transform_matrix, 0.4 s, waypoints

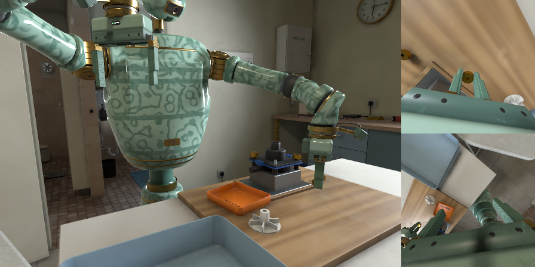R 413 -190 337, 0 0 -100, -64 -77 0, 110. L 534 266 69, -1 -1 -100, 57 -82 0, 24. Base. Camera 946 -285 309, -88 44 -17, 45 89 -2
right matrix: 0.768 -0.641 0.004 0.413 -0.641 -0.768 -0.004 -0.190 0.005 0.000 -1.000 0.337; gripper: 0.110
left matrix: 0.819 0.574 -0.010 0.534 0.574 -0.819 -0.006 0.266 -0.011 -0.001 -1.000 0.069; gripper: 0.024
base: 0.000 0.000 0.000

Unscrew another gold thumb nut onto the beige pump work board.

right matrix: 0.769 -0.639 0.003 0.414 -0.639 -0.769 -0.006 -0.190 0.006 0.003 -1.000 0.337
left matrix: 0.947 0.322 -0.002 0.544 0.322 -0.947 -0.002 0.273 -0.003 0.001 -1.000 0.032; gripper: 0.017
